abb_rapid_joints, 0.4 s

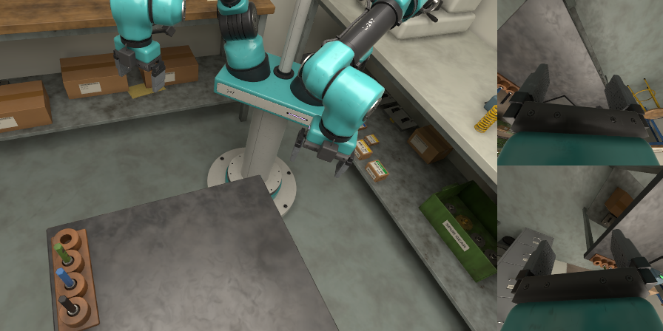R joints -11 21 100 -21 63 28, 582 -269 259, 3 2 -100, 11 99 2, 94. L joints -14 30 84 -18 71 25, 651 215 276, 0 -5 -100, -7 100 -5, 94. Camera 1170 157 836, -61 -11 -79, -35 93 15
T_ROB_R: MoveAbsJ [-10.9,20.5,100.1,-21.5,63.2,27.6], vmax, fine, tool0;
T_ROB_R: g_MoveTo 94.0;
T_ROB_L: MoveAbsJ [-14.3,30.1,83.8,-17.7,71.4,24.6], vmax, fine, tool0;
T_ROB_L: g_MoveTo 94.0;

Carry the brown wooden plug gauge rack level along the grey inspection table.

T_ROB_R: MoveAbsJ [-8.3,26.9,92.9,-19.7,55.5,53.2], vmax, fine, tool0;
T_ROB_L: MoveAbsJ [-13.0,36.0,75.3,-6.0,68.8,37.2], vmax, fine, tool0;
